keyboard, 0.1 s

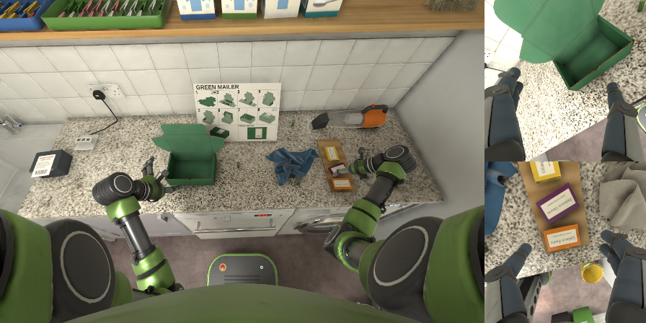R 476 789 386, 11 97 21, 99 -9 -9, 106, tips 0 -62 146, 12 61 147, -12 62 147. L -298 683 336, -1 65 76, 67 57 -48, 126, tips 0 76 146, 12 -74 147, -12 -74 147. Base. Head 0 60. Camera 895, 0 87 50, 100 0 0

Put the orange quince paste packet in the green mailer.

R> f8 s1 k1 q1 j1 x12 thumb 0 11 1 index 0 -10 1 middle 0 -9 1
